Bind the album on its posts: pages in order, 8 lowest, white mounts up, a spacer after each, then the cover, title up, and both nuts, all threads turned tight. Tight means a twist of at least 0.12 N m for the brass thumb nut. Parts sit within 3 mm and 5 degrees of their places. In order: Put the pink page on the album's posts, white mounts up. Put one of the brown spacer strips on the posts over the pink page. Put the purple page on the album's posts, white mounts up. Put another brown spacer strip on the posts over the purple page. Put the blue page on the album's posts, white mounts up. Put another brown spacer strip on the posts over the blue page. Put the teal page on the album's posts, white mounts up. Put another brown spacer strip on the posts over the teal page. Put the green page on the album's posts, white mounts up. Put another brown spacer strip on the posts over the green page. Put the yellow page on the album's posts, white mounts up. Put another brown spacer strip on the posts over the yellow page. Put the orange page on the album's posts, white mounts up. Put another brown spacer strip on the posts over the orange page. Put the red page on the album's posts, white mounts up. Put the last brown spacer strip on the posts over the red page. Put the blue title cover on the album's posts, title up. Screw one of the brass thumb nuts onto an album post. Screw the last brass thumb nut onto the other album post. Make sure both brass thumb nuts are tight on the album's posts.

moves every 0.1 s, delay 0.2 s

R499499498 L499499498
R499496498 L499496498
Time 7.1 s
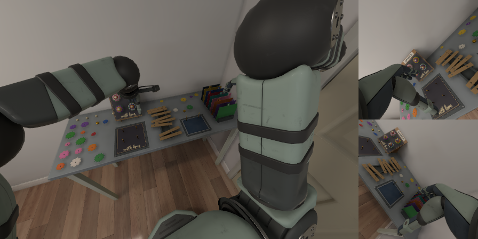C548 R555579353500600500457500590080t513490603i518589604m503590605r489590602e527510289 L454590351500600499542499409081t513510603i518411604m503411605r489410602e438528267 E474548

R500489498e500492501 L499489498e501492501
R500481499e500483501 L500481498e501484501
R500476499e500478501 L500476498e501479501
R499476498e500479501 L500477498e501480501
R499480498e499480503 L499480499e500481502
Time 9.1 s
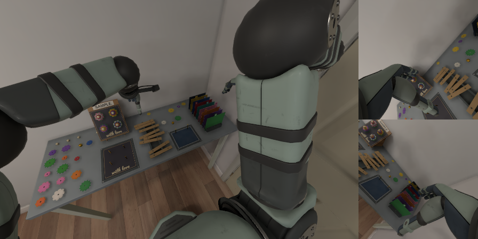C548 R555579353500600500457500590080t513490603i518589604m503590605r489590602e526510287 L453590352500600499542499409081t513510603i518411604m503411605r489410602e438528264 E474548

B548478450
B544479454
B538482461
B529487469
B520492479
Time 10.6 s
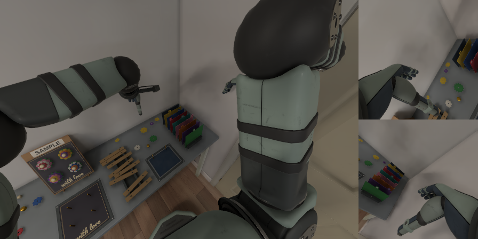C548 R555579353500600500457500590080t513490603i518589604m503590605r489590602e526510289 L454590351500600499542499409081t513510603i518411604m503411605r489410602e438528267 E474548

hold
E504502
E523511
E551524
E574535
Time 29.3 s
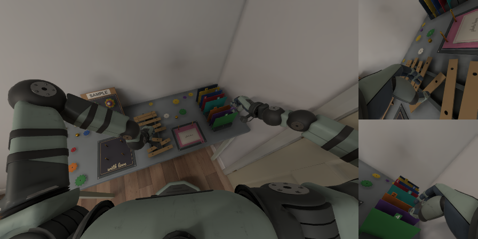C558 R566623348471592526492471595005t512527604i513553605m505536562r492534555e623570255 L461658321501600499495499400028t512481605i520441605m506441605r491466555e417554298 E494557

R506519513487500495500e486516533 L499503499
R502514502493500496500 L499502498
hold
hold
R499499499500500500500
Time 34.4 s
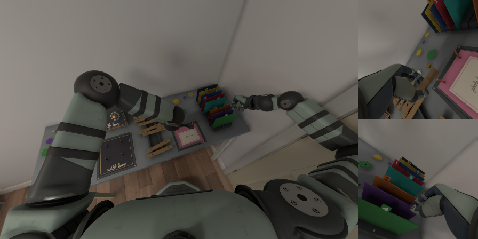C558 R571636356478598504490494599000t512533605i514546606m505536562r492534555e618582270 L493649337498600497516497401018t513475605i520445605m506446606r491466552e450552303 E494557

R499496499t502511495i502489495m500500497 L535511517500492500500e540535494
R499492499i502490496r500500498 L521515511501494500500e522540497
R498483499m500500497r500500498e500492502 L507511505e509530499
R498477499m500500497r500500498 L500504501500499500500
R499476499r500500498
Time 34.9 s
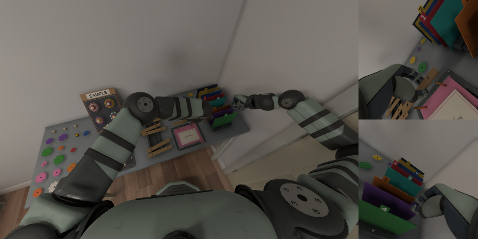C558 R571634356478597504490494599000t513534604i514544605m505536560r492534553e617581270 L511653346497600495530496405018t513475605i520445605m506446606r491466552e471566300 E494557

R499482499m500500497r500500498
R500489499
Rm500500497r500500498
hold
hold
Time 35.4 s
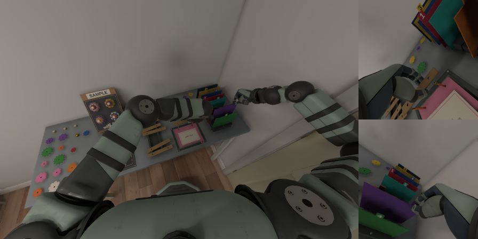C558 R571625356478598504490494599000t513534604i515544605m505536555r492534550e618578271 L512654346497600495530496405018t513475605i520445605m506446606r491466552e472569300 E494557

Rm500501499r500501498
hold
R498499499
Lt501496499i499502500
hold
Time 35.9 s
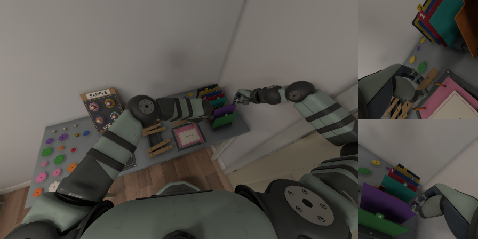C558 R571625356478598504490494599000t513534604i515544605m505537553r492535547e618578271 L512654346497600495530496405018t513475605i520445605m506446606r491466552e472568300 E494557

hold
L500499496501500500500
L501500493502501500500
L501500491
L501501491
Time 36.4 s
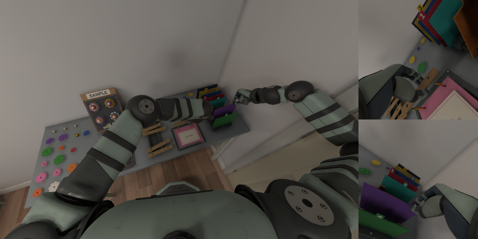C558 R571625356478598504490494599000t513534604i515544605m505537553r492535547e618578271 L512654346497600496530497405018t513476605i519445606m506446606r491466552e472568300 E494557

L500503494
L500505497
L499504499e501508501
L499503499e500508501
L499503499
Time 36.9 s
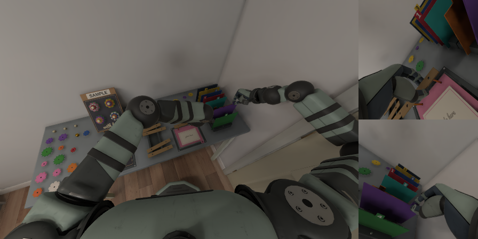C558 R571625356478598504490494599000t513534604i515544605m505537553r492535547e618578271 L512655343497600497529498404018t513476605i519445606m506446606r491466552e473569300 E494557

L499502499
hold
hold
hold
L499499498500501500500t499496499
hold
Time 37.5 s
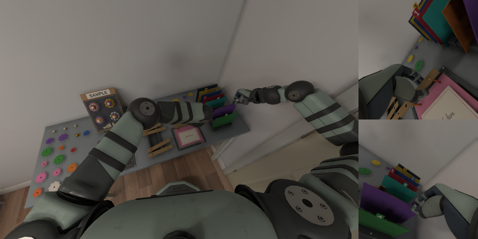C558 R571625356478598504490494599000t513534604i515544605m505537553r492535547e618578271 L512657343497600497529498404018t513476605i519445606m506446606r491466552e472571300 E494557

L499499499501502500500
L499498499501503500500
L498499499501502499500
L498499499501501497500
L498500498502501496500
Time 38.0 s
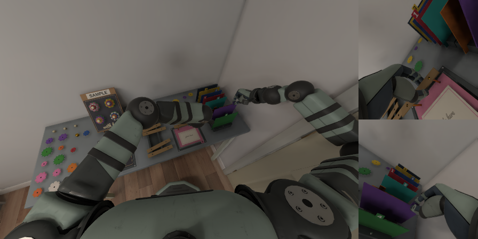C558 R571625356478598504490494599000t513534604i515544605m505537553r492535547e618578271 L513657343497600498526499404018t512476605i519445606m506446606r491466552e472570300 E494557

L498500498502500495500
L498501498502500496500
L499501499501500497500
hold
hold
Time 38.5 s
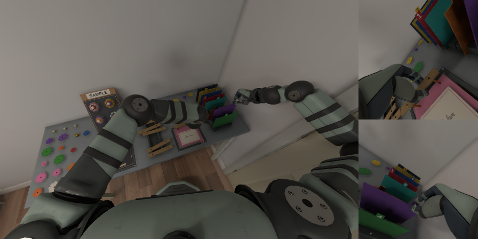C558 R571625356478598504490494599000t513534604i515544605m505537553r492535547e618578271 L512657343503600500525500403018t512476605i519445606m506446606r491466552e467570302 E494557

hold
L499504499
Rt503510496r500501499 L499510499500500501500
L499515499500500503500
L500517499500500503500t500497499m500502499e507519497
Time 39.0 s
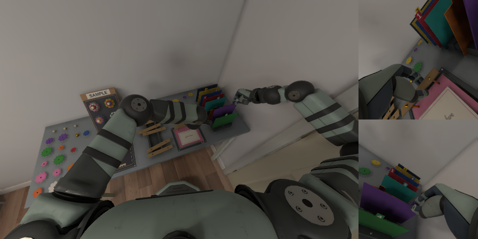C558 R571625356478598504490494599000t513534604i515544605m505537553r492535547e618578271 L512658343504600501525499403018t512476605i519445606m506446606r491466552e467570302 E494557

R498499498 L500515498500500502500t500499500i500501500m500501500
R496499498 L499510498500500501500t500501500i500499500m500499500
R492498496
R487497494501501501500 Lt500501500i500498500m500499500
R481496491 L499496499t500501500m500499500
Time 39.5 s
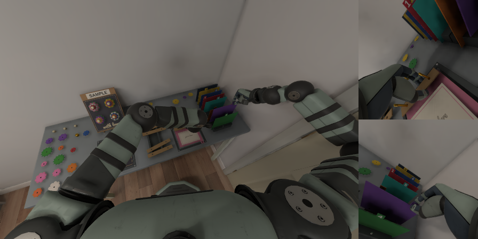C558 R570625356478598504490494599000t513535604i515544605m505537553r492536546e618578271 L512665343500600500525500403019t512477605i519445606m506446606r491466552e470577300 E494557

R476496489 L498490499m500499500
R468495487501500500500 L494478498t500504500i500496500m500495500r500500501
R462494485501501500500 L486468496500499500500i500497500r500500502
R456493482501501501500 L471466493500498500500
R451492481502501501500 L457471490r500500502e466466507
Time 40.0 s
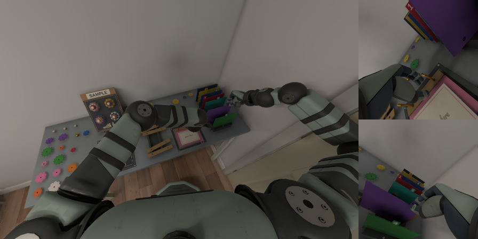C558 R560624352477597505491492599000t513535604i515544605m505537553r492536546e616578273 L512662343500600500525500403023t512478605i519442606m506443606r491466552e468574301 E494557

R450492481502500501500 L447481489500498500500e464465504
R454492485504500501500e480496529 L443491487e461473502
R467492496509500503500e490497515 L442500486499498500500
R480493506514500505500 L442504486
R487498508517500506500 L444508487500498501500
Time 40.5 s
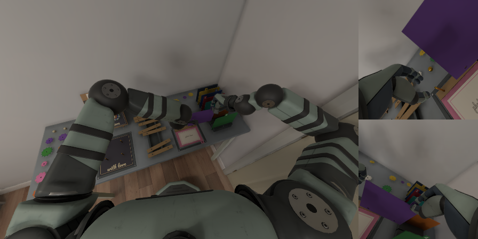C558 R537620344476597509493489599000t513535604i515544605m505537553r492536546e609579286 L490650339501600501528500404029t512481605i519440606m506440606r491466555e451558304 E494557

R488502506518500506500 L449510488500498501500
R491506500515500505500 L464511491
R494508495513501505500e509526475 L478511494
R494508493512500505500e505530476 L486510496
R496508492511500504500e501532479 L490508497500499500500
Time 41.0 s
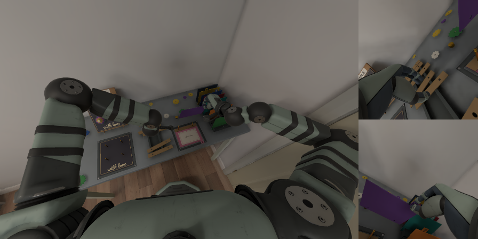C558 R529620348468588535495462592000t513535604i515544605m505537553r492536546e612585281 L464654333500600500531500405029t512481605i519440606m506440606r491466555e430557303 E494557

R497507490512500504500e496534481
R497509489512500504500e492537482 L498501499
R498510488513501505500
R498512487516501506500
R498514484519501506500
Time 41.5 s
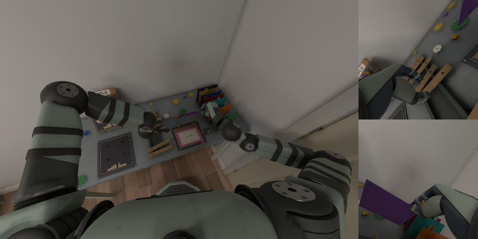C558 R527625344462577551499444583000t513535604i515544605m505537553r492536546e612601269 L460657332500600500532500405029t512481605i519440606m506440606r491466555e427559302 E494557

R499515482520501506500
R499515481520501506500
R499515481520501507500
R498514481519501507500e483524482
R499514481519500506500e481524480
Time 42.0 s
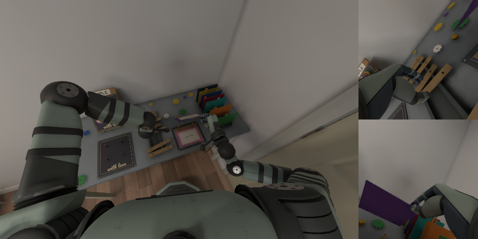C558 R526632336456553572507422562000t513535604i515544605m505537553r492536546e606617260 L460657332500600500532500405029t512481605i519440606m506440606r491466555e427559302 E494557

R500514481520500506500
R500514480520500507500e475524483
R501514479519500507500e472525477
R503516475516500506500e472522470
R505517471512500504500e475517467
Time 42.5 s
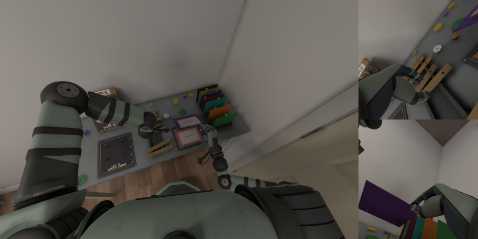C558 R526639327452520586517407531000t513535604i515544605m505537553r492536546e596629251 L460657332500600500532500405029t512481605i519440606m506440606r491466555e427559303 E494557

R506516470t501509497e483509469
R506513474e492503477
R503506485501500500500e497501489
R501502494e499501497
hold
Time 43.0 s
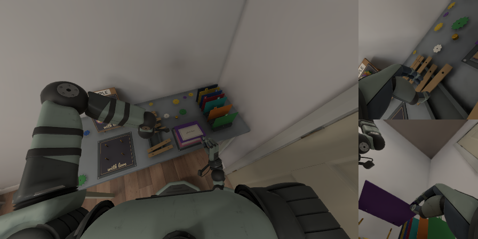C558 R529647314451502587523404515000t513534604i515544605m505537553r492536546e586636236 L460657332500600500532500405029t512481605i519440606m506440606r491466555e427559303 E494557

hold
hold
hold
R500499500
hold
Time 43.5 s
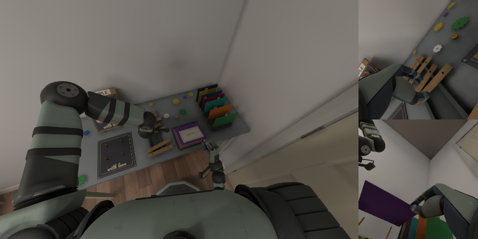C558 R529647312451501587523404514000t513534604i515544605m505537553r492536546e586636234 L460657332500600500532500405029t512481605i519440606m506440606r491466555e427559303 E494557

hold
hold
R499500504501501499500 L500502499
R497501508503501498500 L500505499
R496503512503500498500 L500509499
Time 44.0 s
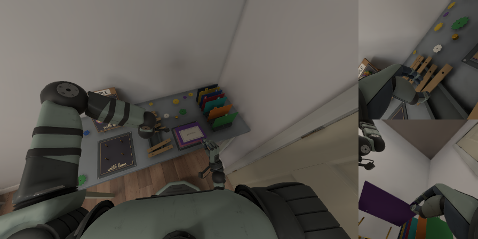C558 R529647313451501587523404514000t513534604i515544605m505537553r492536546e586636235 L460657332500600500532500405029t512481605i519440606m506440606r491466555e427559303 E494557

R497505512503500499500 L500511499
R498506508 L500512499499501500500
R499506502 L500511499
R499507499 L500506498500500500500
R499508499 L501502498
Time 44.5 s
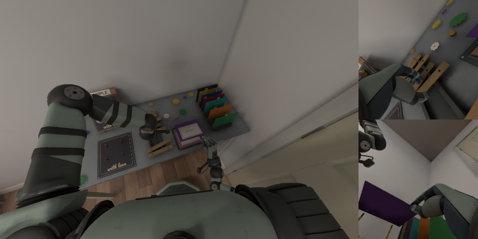C558 R528649318452498588521403510000t513534604i515544605m505537553r492536546e581638238 L460662332500600499531499405029t512481605i519440606m506440606r491466555e428562303 E494557

R500507500 L501500496
R500505500 L502500494
L502500492
L503499491
Lm499501499
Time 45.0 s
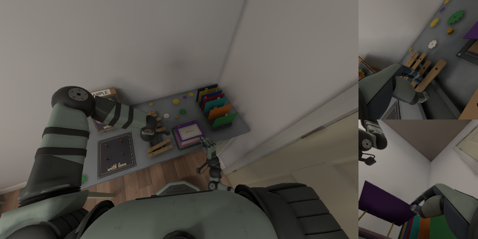C558 R528653318452498588521403510000t513534604i515544605m505537553r492536546e578640238 L461664331500600499532499405029t512481605i519440606m506440606r491466555e429564304 E494557

L501498497
L499497500
L498497501
hold
hold
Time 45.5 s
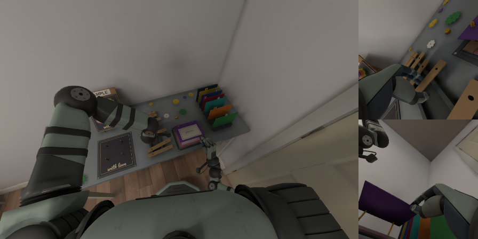C558 R528653318452498588521403510000t513534604i515544605m505537553r492536546e577640238 L462663329500600499531499405029t512481605i519440606m505441605r491466555e430564304 E494557

hold
R500505499 L502501502500499500500
R500510499499500499500 L503504503500498500500
R499515500495500498500 L503506503
R499518500491500497500t502507497i501493497 L502506502500499500500t500497500i500503500m500501501
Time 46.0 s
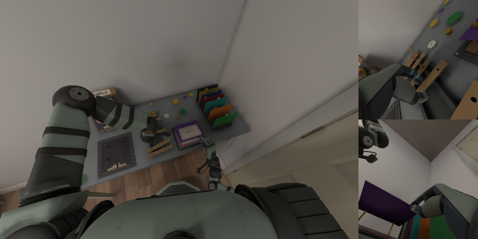C558 R528654318452498588521403510000t513534604i515544605m505537553r492536546e577640238 L462663330500600499532499405029t512481605i519440606m505441605r491466555e430563304 E494557

R500519499488500496500t500503499i500497499 Lt500494500i500506500m500504501
R500516497487500496500t500499500i500501500 Lm500505500
R501510497490500497500 Lt500494500i500506500m500506500
R500504498495500498500t500499500i500501500 L500500499t500495500i500506500m500506500
Rt500499500i500501500 L500500499t500498499i500502499m500501499
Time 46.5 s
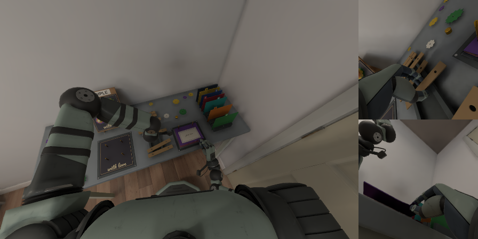C558 R528663318452515587516405525000t513533604i514545605m505537553r492536546e580639237 L463666331500600499534499406020t512477605i519445606m505444606r491466555e431565304 E494557

R499500499t501497500i500503500 Lt501495499i500502499m500501499
R501500494t500495500i499506500m500500502r500499503 L500499499r500500498
R504499488m500498504r500498505 L500496499
R506497483498500500500t500495500m500499506r500498506e510494488 L500488499m500502499r500500498e495495499
R506493481496500499500t499495501i499502500m500500503r500499505e518489488 L499481499
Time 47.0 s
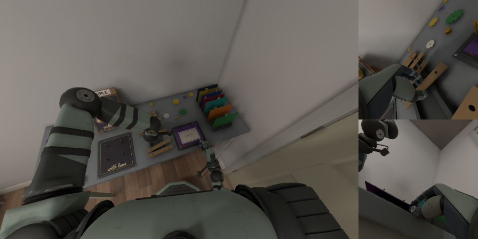C558 R528664317453520586514405529000t513531604i514548605m505537553r492536547e582638237 L463666331500600499534499406018t512476605i520446606m505446606r491466555e432565304 E494557

R504482487492500497500t500498500m500500502r500500504e531481495 L499480499
R501473497487500495500m500500502r500500503 L499482499
R498467515483499495500 L500489499
R496465531483499494500m500500502 L500496499
R497465543483499494500m500500502
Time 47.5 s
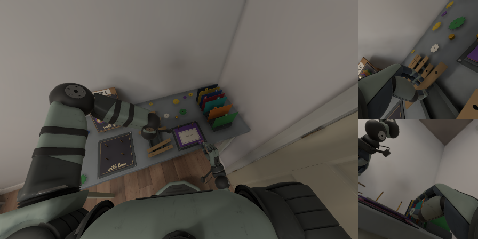C557 R531658311454532583511409541005t513526604i513552605m505536559r492534555e594630234 L463658331500600499533499406018t513476605i520446606m505446605r491466553e429560304 E494557

R499466549483499494500e519479533
R503469552483500495500e516479534
R506472552483500495500m500501501e516472542
R510474552483500494500e516463546
R512475553484500494500e513460542
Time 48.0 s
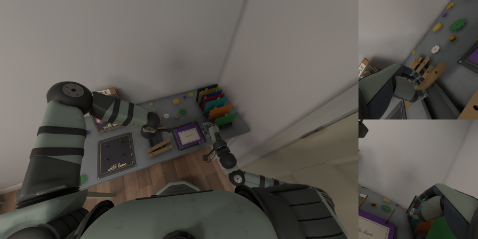C558 R530642333457560568502426567005t513526604i513552605m506536561r492534555e607618250 L463657331500600499533499406018t513476605i520446606m505446605r491466553e429560303 E494557

R513478553484500494500e508462539
R514480551484500495500e501464540
R516481551484501494500e493468542
R517480553483501494500e484472546
R517482554482500495500e476478548
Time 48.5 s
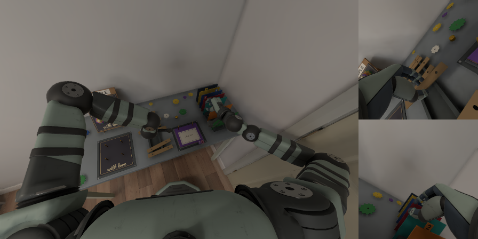C558 R536631360464580547495448585006t513526604i513552605m506537562r492534555e612599271 L463657331500600499533499406018t513476605i520446606m505446605r491466553e429559303 E494557

R519484553482500495500e468482548
R523493546482500494500
R526503536483499494500
R523512517486499495500e477481524
R517515499490500496500
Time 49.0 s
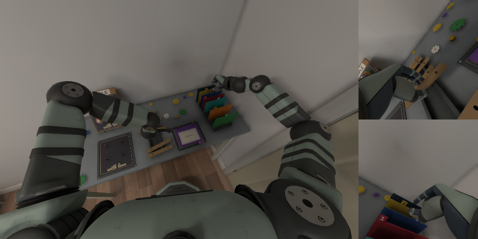C558 R547624387473594520492477597006t513526604i513552605m506537562r492534555e600588294 L463657331500600499533499406018t513476605i520446606m505446605r491466553e429559303 E494557

R511511493494501497500
R504505495
hold
hold
hold
